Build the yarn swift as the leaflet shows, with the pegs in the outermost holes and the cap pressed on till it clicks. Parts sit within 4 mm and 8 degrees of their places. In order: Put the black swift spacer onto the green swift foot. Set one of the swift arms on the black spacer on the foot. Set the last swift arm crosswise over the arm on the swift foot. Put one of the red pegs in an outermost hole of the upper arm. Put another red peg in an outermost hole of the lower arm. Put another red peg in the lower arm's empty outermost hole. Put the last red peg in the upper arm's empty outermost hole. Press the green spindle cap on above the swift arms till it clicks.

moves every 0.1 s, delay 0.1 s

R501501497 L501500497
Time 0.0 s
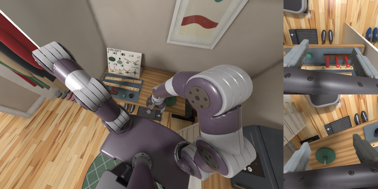C562 R520663305498600500409498542094e535546265 L402676330500600499409500542094e426558302

B502501495
B505503483
B510505468
R500501500 B516507453
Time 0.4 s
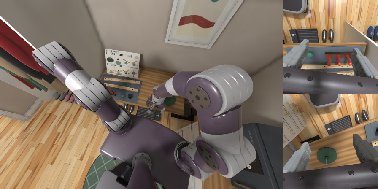C562 R521663306499600500409499542094e535546266 L402676330500600499409500542094e425557302

B520509440
B523510432
B523510430
B523510431
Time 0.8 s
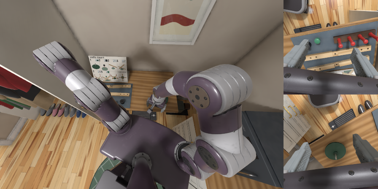C562 R521663306499600500409499542094e535546265 L402676330500600499409500542094e426558302

B521509437
L499500496 B518508446
B514506459
B508504475
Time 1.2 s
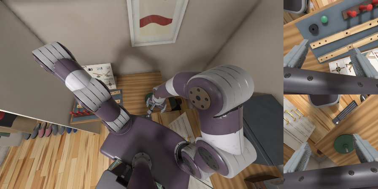C562 R520663305499600500409499542094e534546264 L402676329500600499409500542094e424557299

B503501490
hold
hold
hold
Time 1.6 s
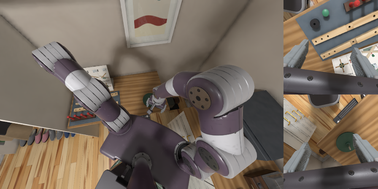C562 R520663305499600500409499542094e535546265 L402676329500600499409500542094e426557302

hold
R501501499 L501501499
R501504498 L501503498
R500510497e504516515 L500509497e506512513
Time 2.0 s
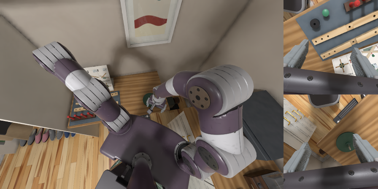C562 R521663305499600500409499542094e535546265 L402676330500600499409500542094e426557302

R499517497e504524514 L499517497e506521513
R499523497e504530515 L500524497e505527514
R499526498e503531518 L500526498e504528515
R500526498e503530517 L500525498e504527515
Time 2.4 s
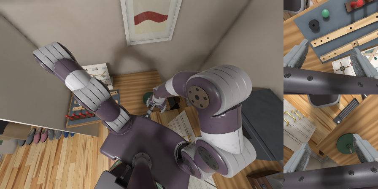C562 R521664305499600500409499542094e535545266 L402677330500600499409500542094e425557303

R500522498e504528515 L500522498e506525513
R499520498e504527514 L500520498e506524513
R499520497e504527514 L500520498e506524513
R500521497e504528514 L500521498e506525513
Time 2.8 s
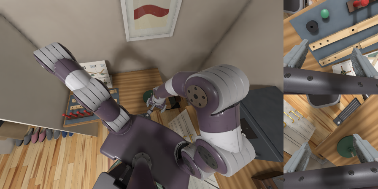C562 R521664305499600500409499542094e535545266 L402678330500600499409500542094e425557303

R500520498e504527513 L500520498e506524512
R499516498e505525510 L500515498e508520510
L500507498
hold
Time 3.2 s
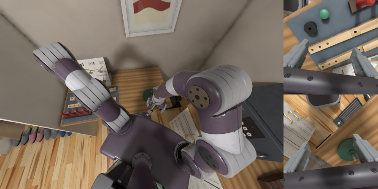C562 R521663305499600500409499542094e535545266 L402676330500600499409500542094e426557303

hold
R500502498500500500500
hold
L500502498
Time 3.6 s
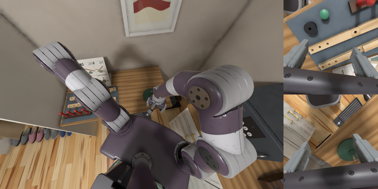C562 R521663306499600500409499542094e536546266 L402676330500600499409500542094e426557303

R506501498 L503505497499498501500
R515501499 L507509496498495501500
R526501501 L511514497497492501500
R535501502 L514518497495490502493
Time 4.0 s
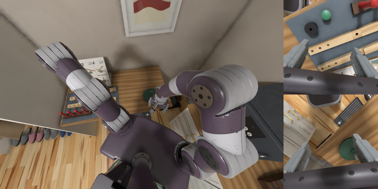C562 R526663306498600500409499542094e537546266 L404679330499600497407500537094e426558304

R540500501 L517522497493487502500
R543500498 L518523497493485502495
R545501495 L519525495493484501500
R544501492 L518525495494483501496
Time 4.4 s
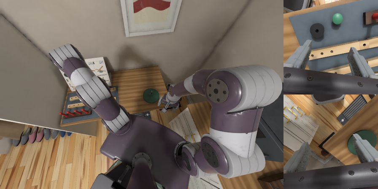C562 R543663307498600500409498542094e546545266 L411688329497599486402500519082e427565311

R544501489500500499500 L517527494494483501500
R543500487 L516528493495483500500
R542500484 L514528493496484500500
R541500481 L510526493497487500500
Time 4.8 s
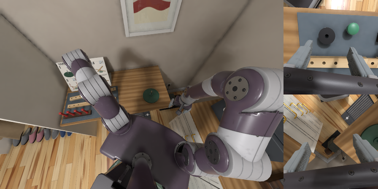C562 R561663303498600500409498542094e555544264 L419700327501597477400500494078e427575319

R541500478 L506522493498491500500
R539501475 L503516493
R536501474 L501509495500498500500
R532501474
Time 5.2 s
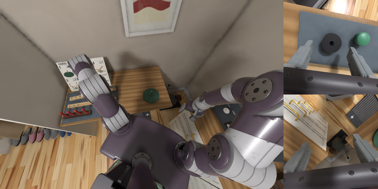C562 R578663295498600501409498542094e564543259 L421708325504597474402499483078e426583322

R525501478
R517501484
R509500491
hold
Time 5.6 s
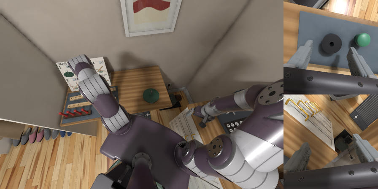C562 R588663288499600501409498542094e568542255 L421708325504597474402499482078e426584323

R500500498500500500500
R500501498
hold
hold
hold
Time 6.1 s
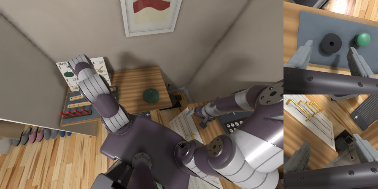C562 R588663287499600500409499542094e569542255 L421708325504597474402499482078e426584323

R501501497 L499501498
R501501496 L499501497
R500501496
hold
hold
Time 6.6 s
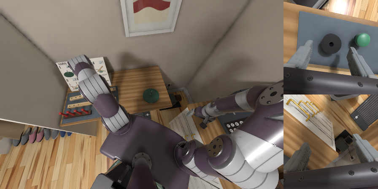C562 R588663287499600500409499542094e569542255 L421708325504597474402499482078e426584322

L500505497500500499486
L500511495500500499484
L500516494
L500518493
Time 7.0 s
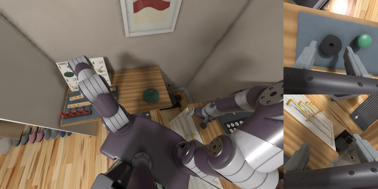C562 R588663287499600500409499542094e569542255 L421710324505596474402500482062e425586323

L500516494
L501511494
L500506496
hold
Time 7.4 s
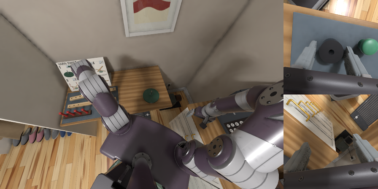C562 R588663287499600500409499542094e569542255 L421717322505596474402500482062e423592323

hold
L500500499501500500460
L500500499501500500460
L500500498500500500460
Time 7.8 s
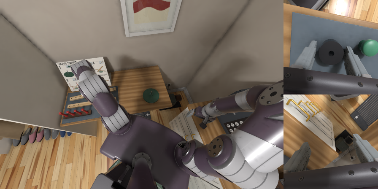C562 R588663287499600500409499542094e569542255 L421717322505597475402500482058e423592323

L499500498500500500490
L499500498500500500490
L500500498500500500490
hold
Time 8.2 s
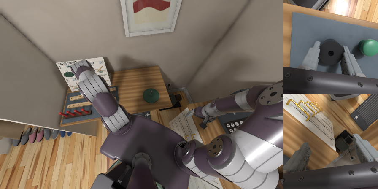C562 R588663287499600500409499542094e569542255 L421717322505597475402501482046e423592323

hold
hold
L499501498
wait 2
L500493499
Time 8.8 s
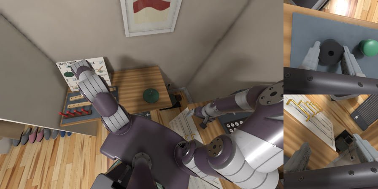C562 R588663287499600500409499542094e569542255 L421717322505597475402501482046e423592323

L503484500
L512476504
L523473509499500500500
L535473514
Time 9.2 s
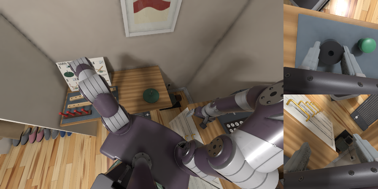C562 R588663287499600500409499542094e569542255 L424711323505597475402500482046e426586323

L544476516498500499500
L548479516497500498500
L549481516497500498500
L549483516498500498500
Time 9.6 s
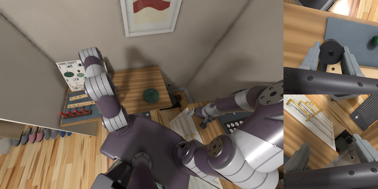C562 R588663287499600500409499542094e569542255 L440700330504596472402499482046e442576327

L550483516
L551484515499499498500
L552485515
L553485516
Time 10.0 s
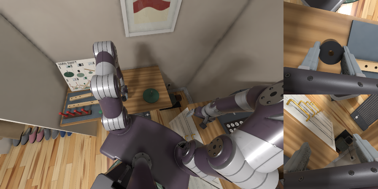C562 R588663287499600500409499542094e569542255 L461693338504595469402499482046e458571329

L552486517501500498500
L552487516
L553489517502500499500
L553491517503500499500
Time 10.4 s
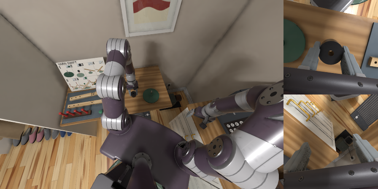C562 R588663287499600500409499542094e568542255 L480688344505595470402499482046e473568328

L553493518503500499500
L553497519503499499500
L550502518503499499500
L544509516
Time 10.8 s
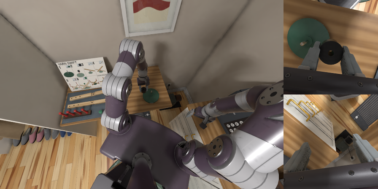C562 R588663287499600500409499542094e568542255 L502684353504596473402499483046e486569328

L536515514502500499500
L521517508
L509516503
L502510499
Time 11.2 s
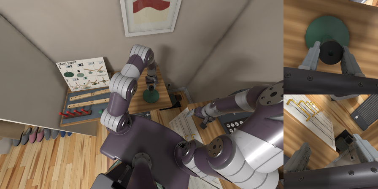C562 R587663287499600500409499542094e568542254 L519689360504597475402500482046e495577330

hold
L499501498
hold
hold
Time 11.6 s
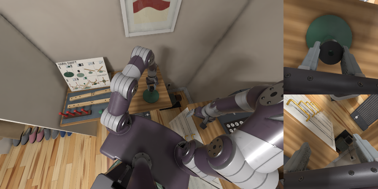C562 R588663287499600500409499542094e568542255 L520692360505597476402500482046e496579331

L499502497
L500504495
L500505494
L500505495
